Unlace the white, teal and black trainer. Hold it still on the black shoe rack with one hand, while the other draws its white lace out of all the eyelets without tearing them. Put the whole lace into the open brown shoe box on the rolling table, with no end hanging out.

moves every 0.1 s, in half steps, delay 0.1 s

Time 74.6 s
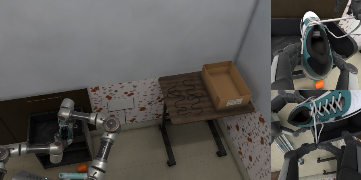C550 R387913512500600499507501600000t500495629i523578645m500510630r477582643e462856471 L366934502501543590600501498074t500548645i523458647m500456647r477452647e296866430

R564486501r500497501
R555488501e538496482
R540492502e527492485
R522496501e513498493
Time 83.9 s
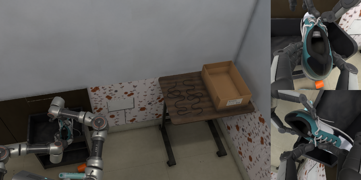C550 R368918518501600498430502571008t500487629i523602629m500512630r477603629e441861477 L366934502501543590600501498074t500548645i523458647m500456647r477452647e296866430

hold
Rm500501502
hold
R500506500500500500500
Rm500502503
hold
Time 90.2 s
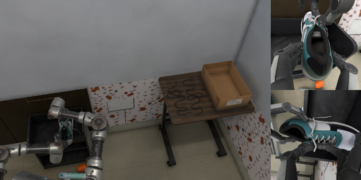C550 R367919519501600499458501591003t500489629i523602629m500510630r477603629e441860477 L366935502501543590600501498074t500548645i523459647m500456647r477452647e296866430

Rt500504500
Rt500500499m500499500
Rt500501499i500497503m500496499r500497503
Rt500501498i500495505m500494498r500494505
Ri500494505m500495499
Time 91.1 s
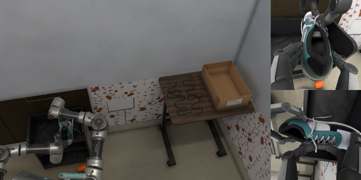C550 R367920519501600499458502591002t500490628i523595636m500510629r477595636e441860477 L366935502501543590600501498074t500548645i523459647m500456647r477452647e296866430

Ri500497502
R505504498i500497502
R511498501i500497502
R517492503
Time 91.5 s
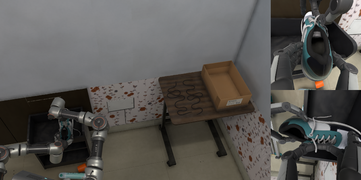C550 R368919519501600499458502591002t500490628i523589640m500510629r477591639e442860477 L366935502501543590600501498074t500548645i523459647m500456647r477452647e296866430

R519492506
R521494507
R521498507
R520500509
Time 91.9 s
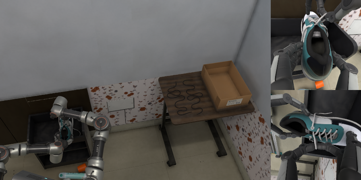C550 R372918520501600498458502591002t500490628i523587641m500509629r477591639e445860476 L366934502501543590600501498074t500548645i523459647m500456647r477452647e296866430

R520502509
R517502507
hold
hold
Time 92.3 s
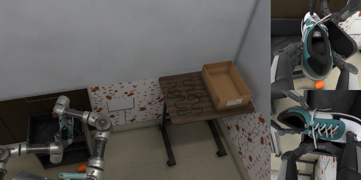C550 R376919521501600498458502591003t500489629i523587641m500510630r477591639e447860476 L366934502502543590600501498074t500549645i523459647m500457647r477453647e296866430

R502498501500502500500m500495498
Lt500474497i500512498r500513499
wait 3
Rt500501499i500504497m500497499r500504497
Rt500499500i500509493m500501500
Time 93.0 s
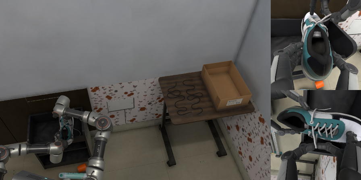C550 R376918521501600498458502591003t500489629i523587641m500509630r477591639e447860476 L366934502502543590600501497074t500549645i523459647m500457647r477453647e296866430

Rt500497500i500514489m500502500r500510492
R502500501i500512491m500503500r500509492
Ri500508494
Rm500501500
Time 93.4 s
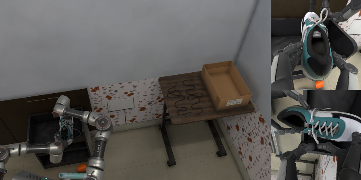C550 R376918522501600498459502591006t500487629i523599632m500511630r477598634e447860476 L366934502502543590600501498074t500549645i523459647m500457647r477453647e296866430

hold
hold
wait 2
Rr500504497
hold
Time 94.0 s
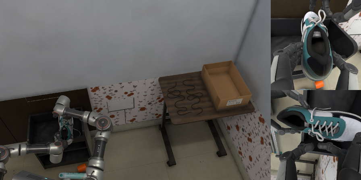C550 R376918522501600498459502591008t500486629i523603629m500512630r477597634e447860476 L366934502501543590600501498074t500548645i523459647m500457647r477453647e296866430

hold
Rr500504496
hold
Rr500504497
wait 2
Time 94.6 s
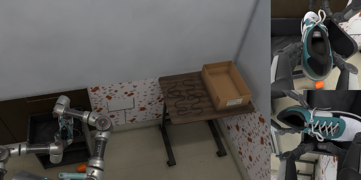C550 R376918522501600498458502591008t500486629i523603629m500512630r477599632e447860476 L366934502501543590600501498074t500548645i523459647m500457647r477453647e296866430

Rr500501499
hold
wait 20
R498486499500496500500
R493472496500492500500
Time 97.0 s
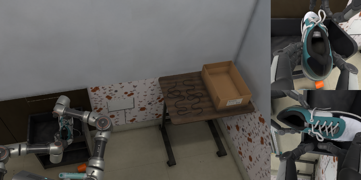C550 R376918521501600498458502591008t500486629i523603629m500512630r477602629e447860476 L366934502501543590600501498074t500548645i523459647m500457647r477453647e296866430

R479474488500492500500e488480498
R468486480500492500500
R464498478
R467508481
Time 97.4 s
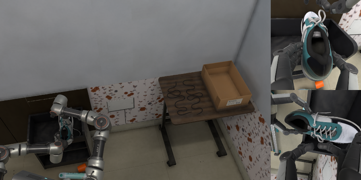C550 R372914519501600498453502588008t500486629i523603629m500512630r477602629e445857476 L366934502501543590600501498074t500549645i523459647m500457647r477453647e296866430

R477514487
R490514494
R497516498
R498518499
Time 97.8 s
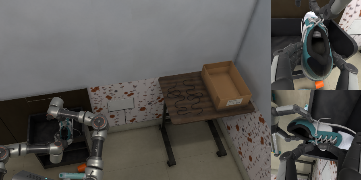C550 R367916516501600498453502588008t500486629i523603629m500512630r477602629e442858476 L366934502501543590600501498074t500548645i523459647m500457647r477453647e296866430

R500520500
R502518501
R502510501
hold
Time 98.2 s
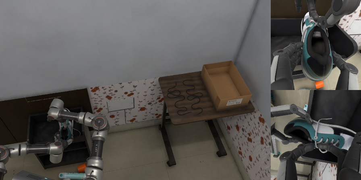C550 R366919516501600498453502588008t500486629i523603629m500512630r477602629e442860477 L366934502501543590600501498074t500549645i523459647m500457647r477453647e296866430

hold
Rm500501502
Rt500502500m500499502
Rt500505500m500497501
Rm500496501
Rt500504500m500496501
Rt500499500m500496501
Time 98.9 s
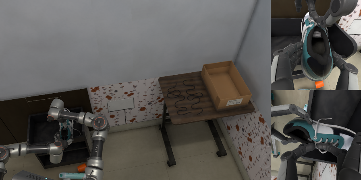C550 R366919516501600499453502588003t500489629i523603629m500510630r477602629e442860477 L366934502501543590600501498074t500549645i523459647m500457647r477453647e296866430

R500506500m500495500
Rt500501499m500498499
Rt500504498i500497503m500496497r500495504
Ri500494505r500494505
Ri500492506m500496498r500494505
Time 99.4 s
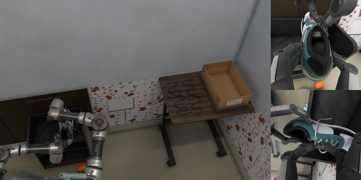C550 R366919516501600499453502588000t500489628i523601630m500507630r477600631e442860477 L366935502501543590600501498074t500549645i523459647m500457647r477453647e296866430

Ri500494505r500494505
Ri500494505r500494505
Ri500493505r500493505
Ri500496503
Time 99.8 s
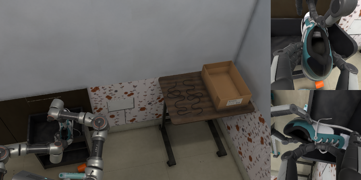C550 R366919516501600499453502588000t500490628i523594637m500507629r477594637e442860477 L366934502501543590600501498074t500549645i523459647m500457647r477453647e296866430

R506502501r500498501
R513496501i500499501r500498501
R520490505i500500499r500497502
R527490509r500496502
